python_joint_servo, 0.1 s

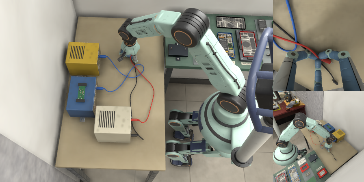R joints 26 29 97 -1 44 29, 436 -244 800, -4 -8 -100, 60 -80 4, 4, tips 0 -10 131, 8 4 132, -10 4 131. Torso joints 163. Base. Camera 324 506 1995, 4 -42 -91, -99 -15 3
arm.servo_j([0.445, 0.510, 1.694, -0.013, 0.760, 0.499])
arm.gripper.move(0.004)
arm.move_thumb(0.000, -0.010, 0.131)
arm.move_index(0.008, 0.004, 0.132)
arm.move_middle(-0.010, 0.004, 0.131)
torso.move(0.163)
base.move(0.000, 0.000, 0.000)

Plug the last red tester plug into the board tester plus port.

arm.servo_j([0.446, 0.502, 1.693, -0.013, 0.769, 0.498])
arm.gripper.move(0.000)
arm.move_thumb(0.000, -0.008, 0.131)
arm.move_index(0.004, 0.002, 0.129)
arm.move_middle(-0.006, 0.004, 0.129)
